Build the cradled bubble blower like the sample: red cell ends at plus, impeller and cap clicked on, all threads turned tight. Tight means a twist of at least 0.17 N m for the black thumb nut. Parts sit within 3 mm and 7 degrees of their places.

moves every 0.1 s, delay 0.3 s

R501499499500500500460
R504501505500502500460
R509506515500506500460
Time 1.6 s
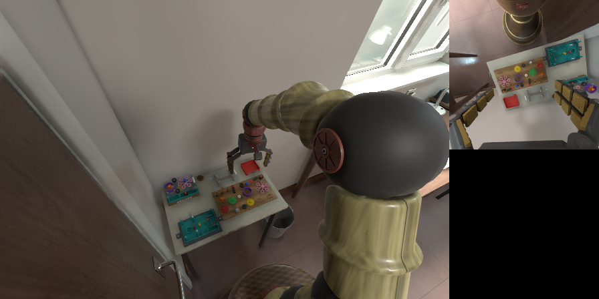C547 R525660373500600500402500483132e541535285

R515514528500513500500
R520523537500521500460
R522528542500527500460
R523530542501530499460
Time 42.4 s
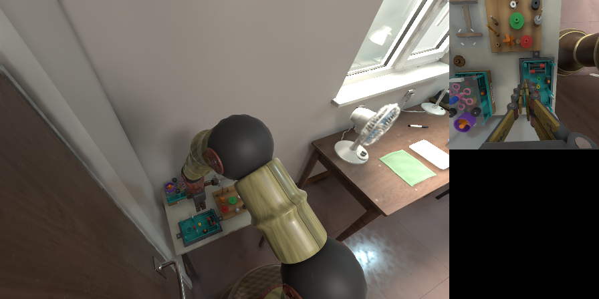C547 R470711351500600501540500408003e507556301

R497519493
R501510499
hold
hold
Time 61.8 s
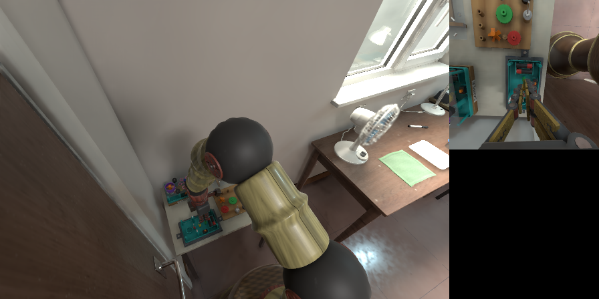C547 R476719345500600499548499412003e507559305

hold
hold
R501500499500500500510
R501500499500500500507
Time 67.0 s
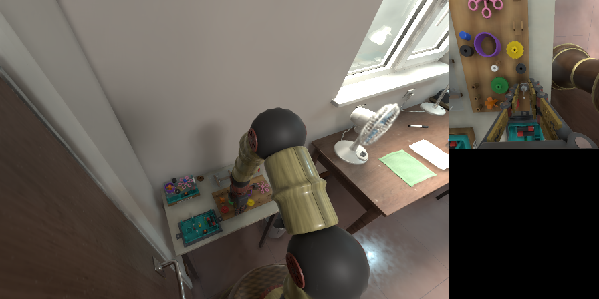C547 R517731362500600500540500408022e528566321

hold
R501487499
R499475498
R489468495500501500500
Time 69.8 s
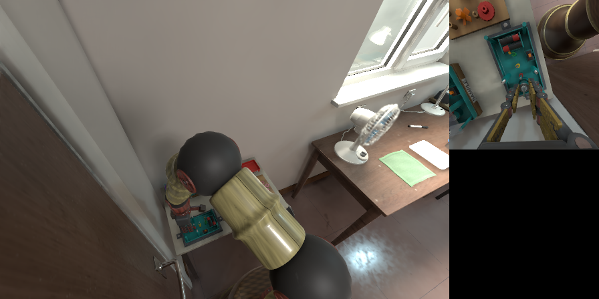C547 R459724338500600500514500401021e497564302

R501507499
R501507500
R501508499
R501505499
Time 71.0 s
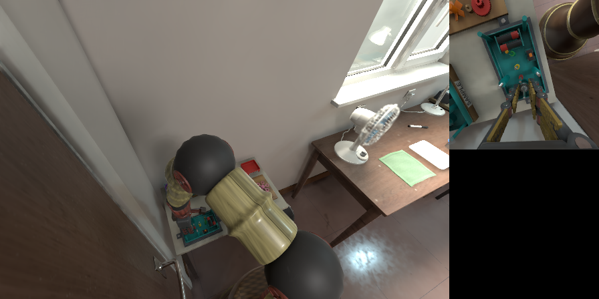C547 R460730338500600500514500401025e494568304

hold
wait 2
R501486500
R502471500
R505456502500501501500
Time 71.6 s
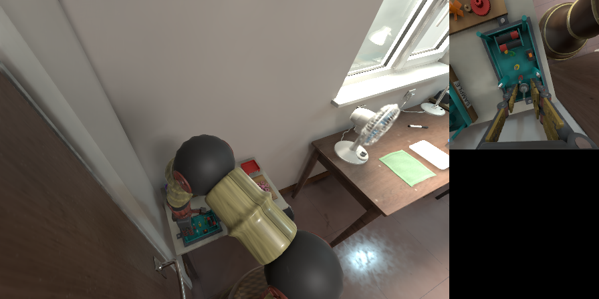C547 R460730337500600500514500401032e494568304

R510449505500502500493
R518451511500507500500
R526460517500513500500
R535478523500518500500
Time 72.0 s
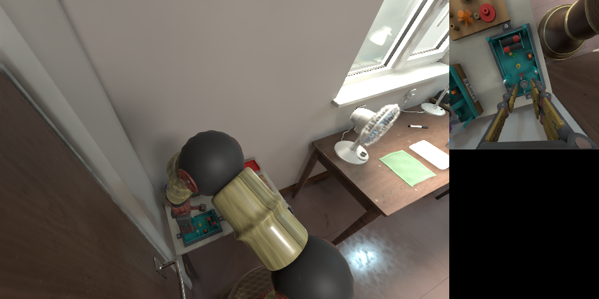C547 R461720337500600500514500401032e500561300

R542496527500520499500
R545511528500522499500
R545518528500523499500
R544521527500522499500
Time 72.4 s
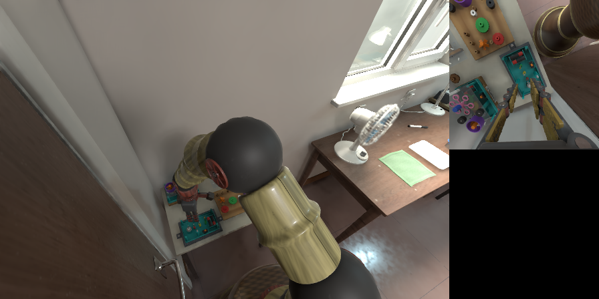C547 R470704345499600500498500400028e511551297

R543523526501521499500
R540528523501518499500
R534530520501515500500
R523527513501509500500
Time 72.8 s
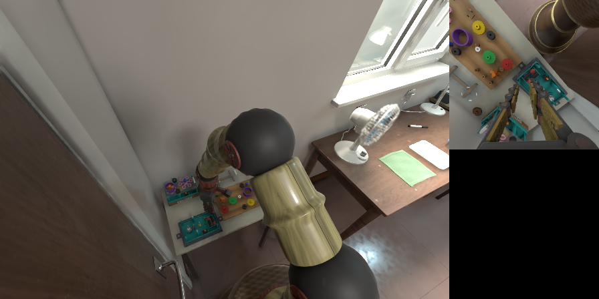C547 R490712358500600499463499407025e519556309

R512520506
R504510502
hold
hold
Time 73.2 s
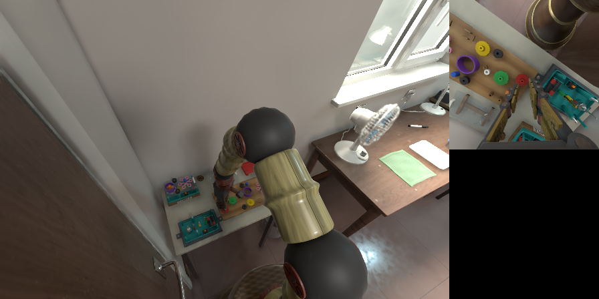C548 R501724365499600499448499415025e521564318

R502499499
hold
hold
R500509499
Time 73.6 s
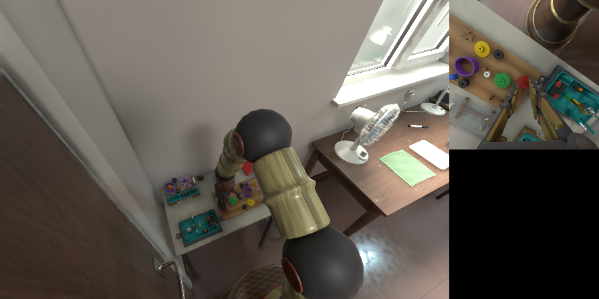C547 R502726365500600500448500415025e521565319

R500517499
R501518499
R501512501
R501505499
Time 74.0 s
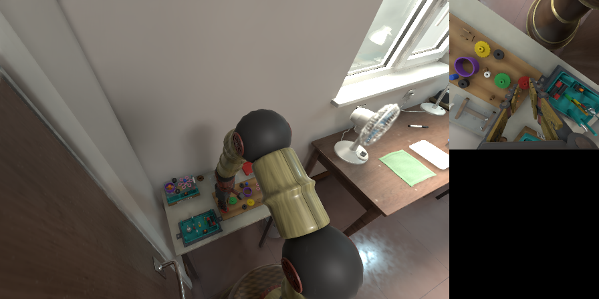C547 R502727366500600500448500415025e520566319

hold
hold
R501499499500500500475
hold
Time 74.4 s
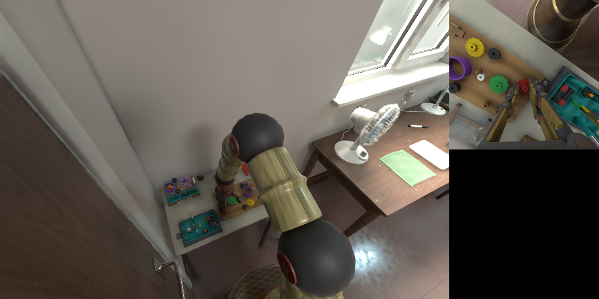C548 R502734365500600500448500415025e519570322

hold
hold
hold
hold
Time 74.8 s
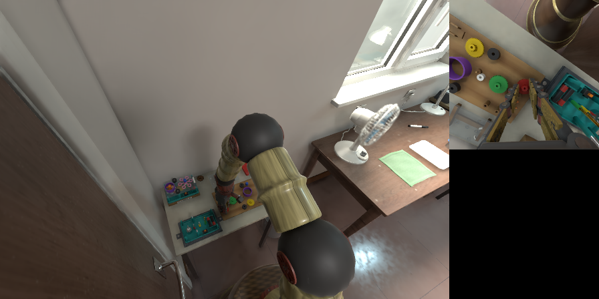C547 R502734365500600500448500415025e519570323

hold
hold
hold
hold
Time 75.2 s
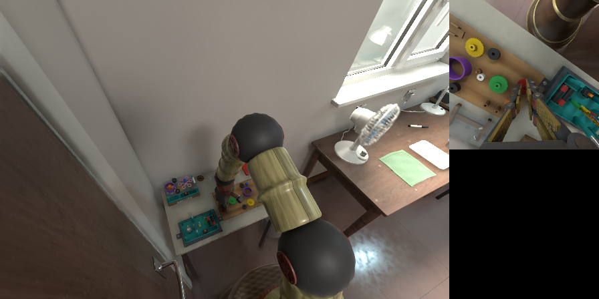C547 R502734365500600500448500415010e519570323

hold
hold
R500486499
R498473498500499500500
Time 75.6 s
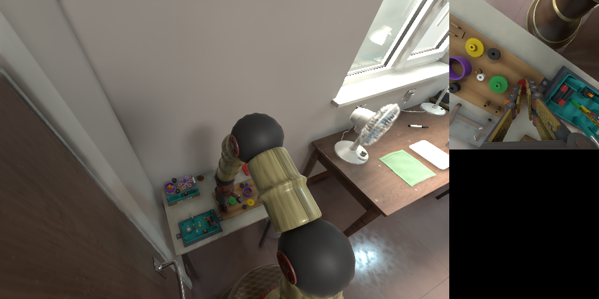C547 R502734365500600500448500415009e519570323

R492461494500495500500
R484457487500488500500
R474459481500480500500
R467466477499474500500
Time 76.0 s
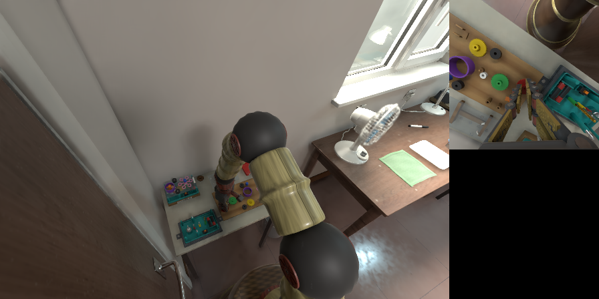C548 R501727365500600500449500414009e520564317

R463475473499469500500
R460481472499467500500
R458487470499468501500
R458493471499471501500
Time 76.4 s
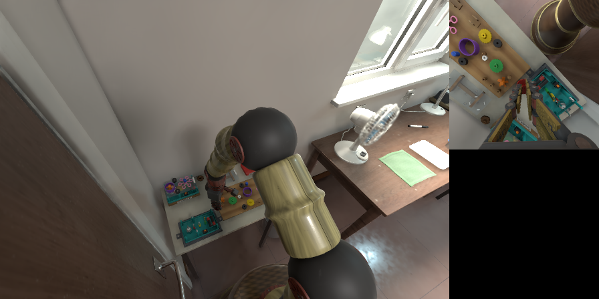C547 R489711357500600501477501403009e517554305

R463504473499476501500
R470513478499483501500
R482518486500491501500
R493517493500497501500
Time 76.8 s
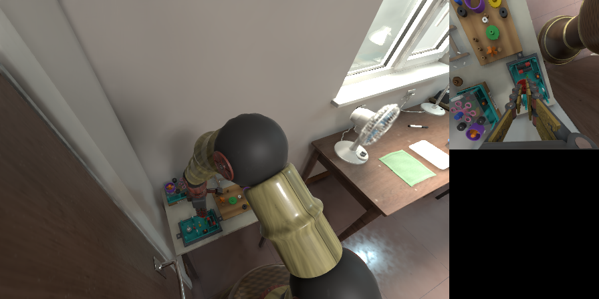C547 R472707345501600501520500402009e509553298

R499510497
hold
R501499499
hold
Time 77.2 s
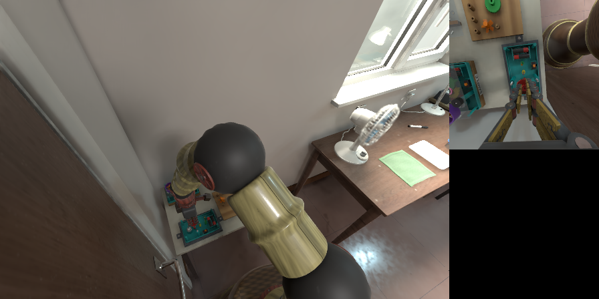C547 R466714340500600500531500405009e505556299

hold
R501502500
R502505499
R502507499
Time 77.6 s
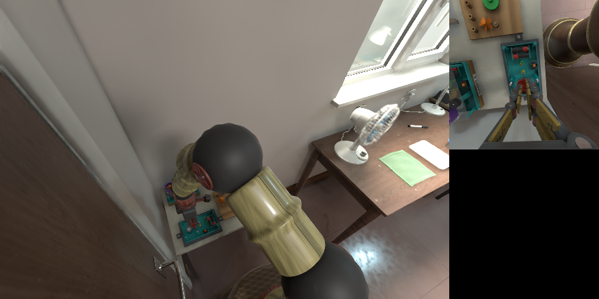C547 R465715340500600500531500405009e504557299

R501507499
R501507499
R501508499
R501512499
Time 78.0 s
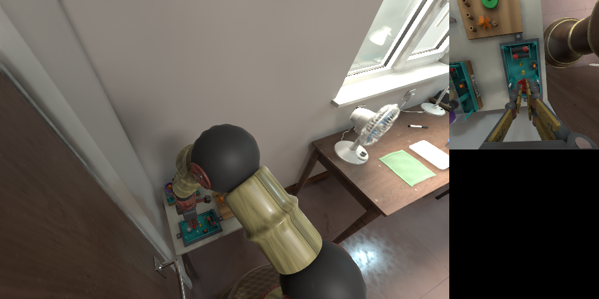C547 R465718340500600500531500405009e503559301

R501517499
R501515499
R501510499
R501504499
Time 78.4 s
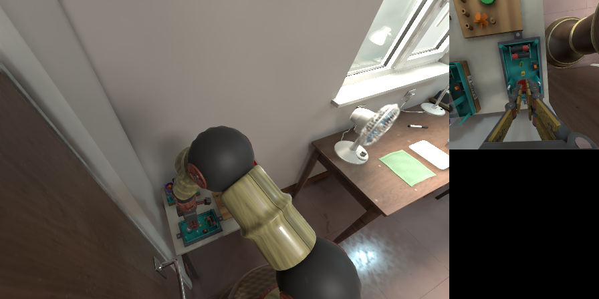C547 R465723340500600500531500405009e500563303

R502500499
hold
hold
R501500499500500500511
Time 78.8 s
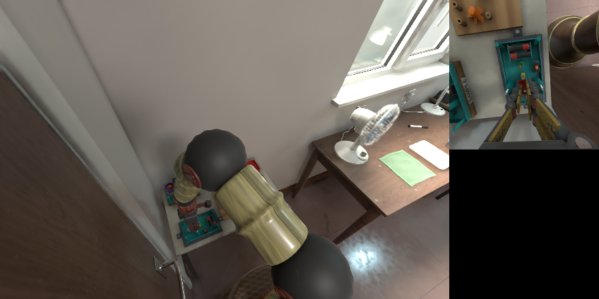C547 R465727340500600500531500405009e499565304

hold
hold
hold
hold
hold
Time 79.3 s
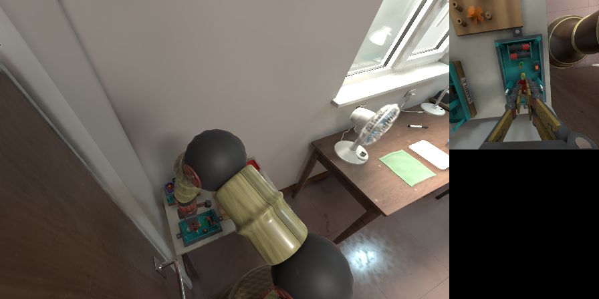C547 R465727340500600500531500405009e499565305

hold
hold
hold
hold
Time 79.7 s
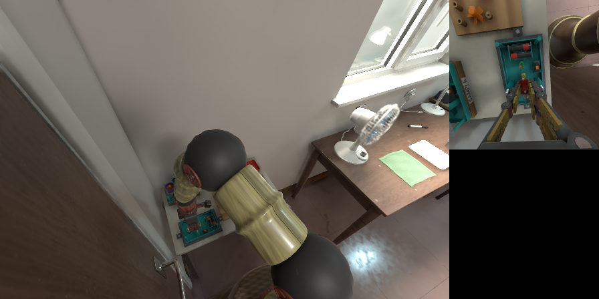C547 R465727340500600500531500405019e499565304

R503488499
R504475500500500500505
R509460504500500500500
R518456507
R529463513
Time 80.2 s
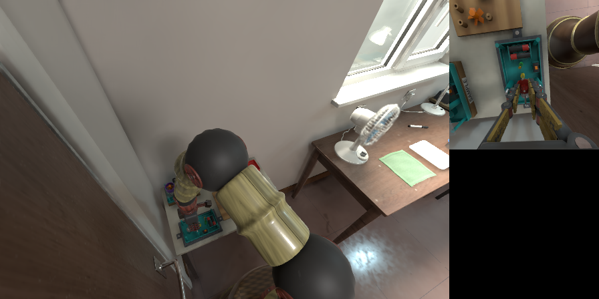C547 R466722340500600500531500405020e502561302

R538476518
R544491521
R546501523
R547508522
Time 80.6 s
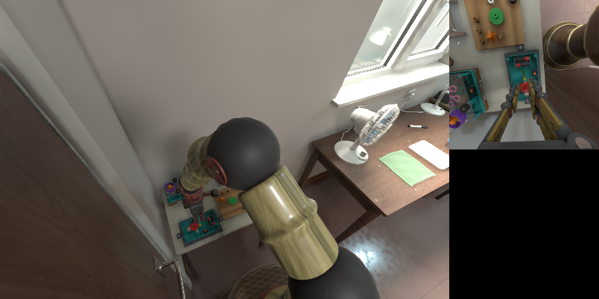C547 R476708346499600500531500405025e512552299

R548509522
R548510522
R548511522
R548511522
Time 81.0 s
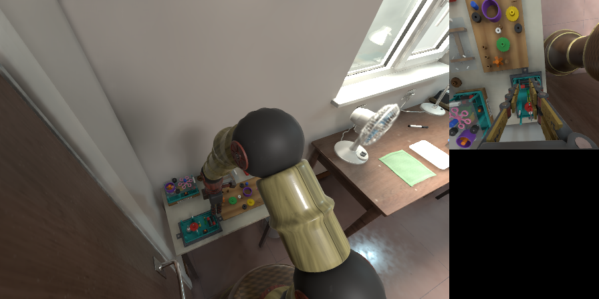C547 R495710355499600500531500405025e521553304

R548511522
R547512522
R547513522
R544515520
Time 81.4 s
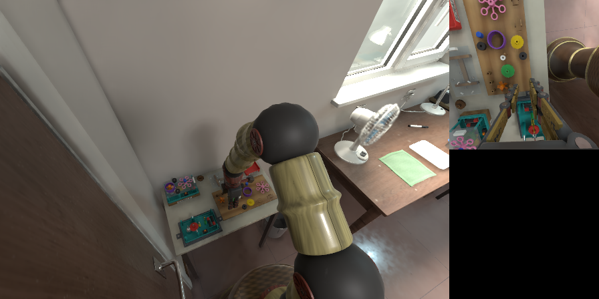C547 R514715365499600500531500405025e530557312

R539517518
R528517512
R516514507
R506508502
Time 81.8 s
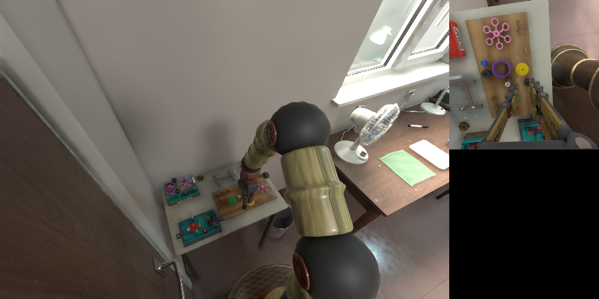C547 R530721372499600500531500405025e536561319

hold
R500499499500500500500
hold
R501499499
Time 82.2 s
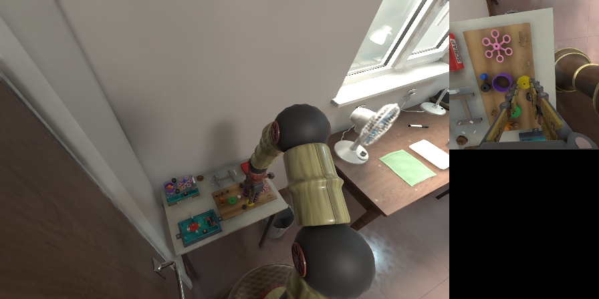C548 R535726375500600500531500405025e540566324

hold
hold
hold
R501498498
hold
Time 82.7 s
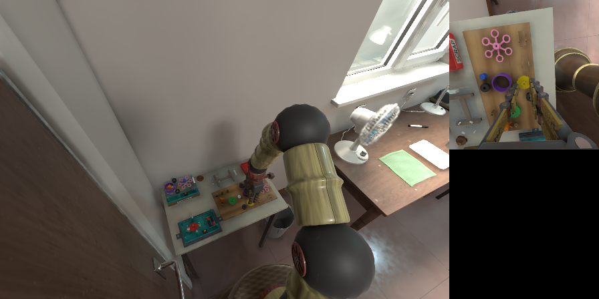C547 R535726375500600500531500405025e540566324

hold
hold
R500508500
R500517500
R500519499
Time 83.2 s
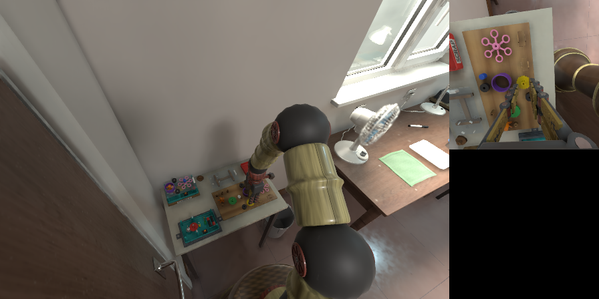C547 R536726375500600500531500405025e540566324

R501512500
R501505500
hold
hold
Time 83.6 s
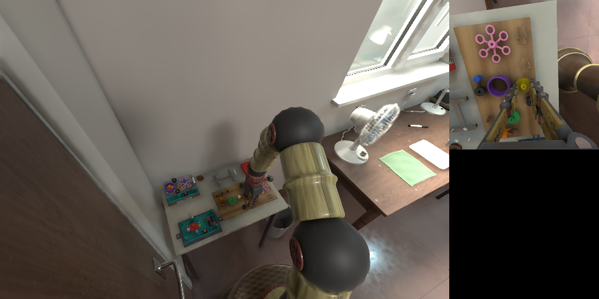C548 R535733375500600499531500405025e540570327

R500498499500500500475
hold
hold
R501499499
hold
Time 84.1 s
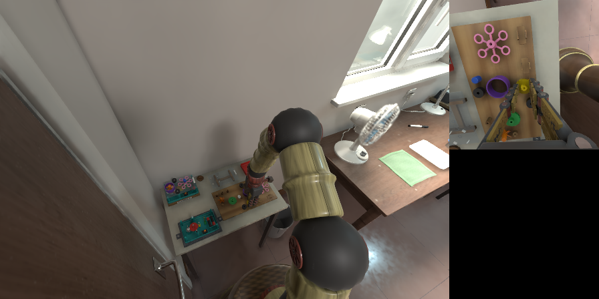C547 R535734375500600500531500405025e540571328

hold
hold
hold
hold
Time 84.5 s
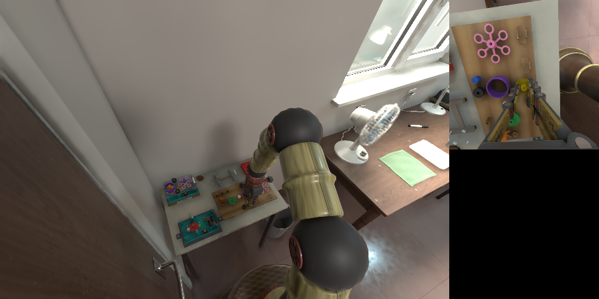C547 R535734375500600500531500405013e540571328

hold
hold
hold
R500489499
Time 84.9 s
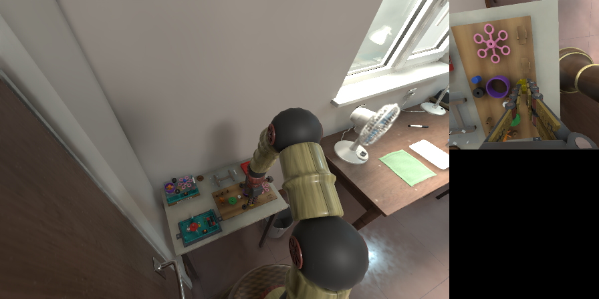C547 R535734375500600500531500405009e540571328

R498480498
R488474493
R477474487500499500500
R466475482500497500500
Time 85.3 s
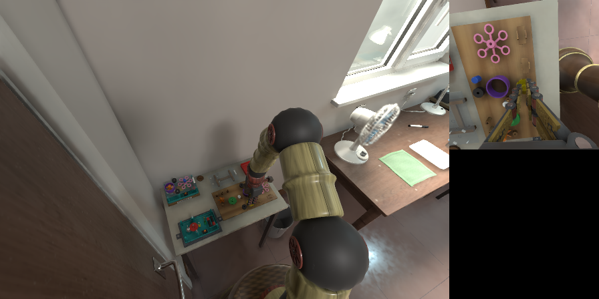C548 R535733375500600500531500405009e540570327

R460476479500496500500
R457477478499497500500
R457477477499497501500
R458477478499496501500
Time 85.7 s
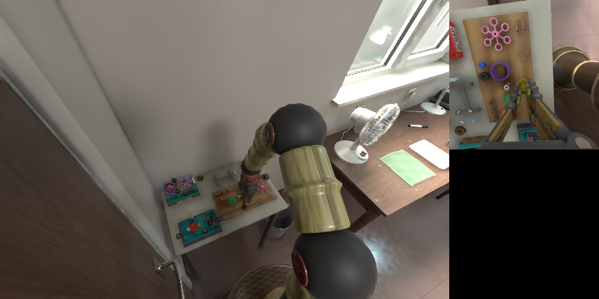C547 R526722371500600501533500406009e535562319

R458477478500496501500
R458477478499496501500
R458477477499496501500
R458477478499496501500
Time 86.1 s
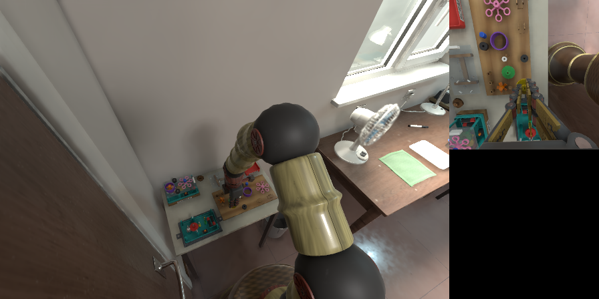C547 R509713362501600500538500407009e527555309

R458477478499496501500
R458479478499497501500
R460484479499497501500
R468500483
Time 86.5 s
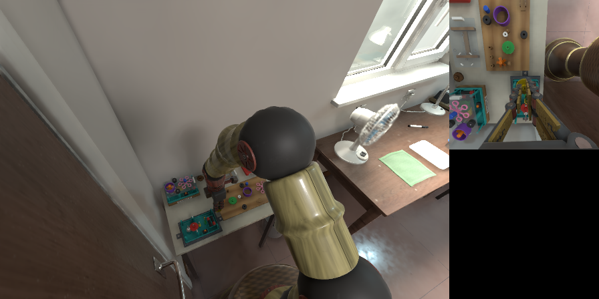C547 R491704352501600501543500410009e521550299

R477516488500499501500
R488533494
R496540498
R501535498
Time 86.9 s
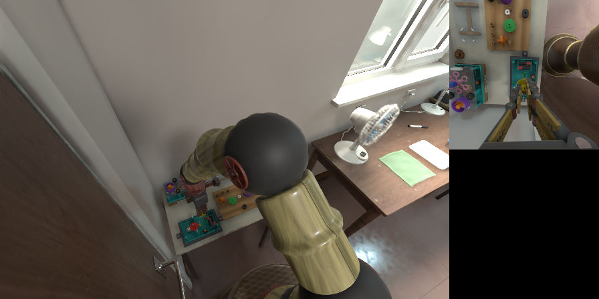C547 R473700344501600500547500412008e513549294

R502522499
R502509498
R502502499
hold
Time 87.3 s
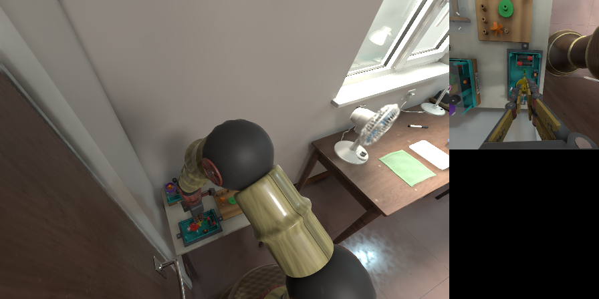C547 R471714343500600500547500412008e508556299

hold
hold
hold
hold
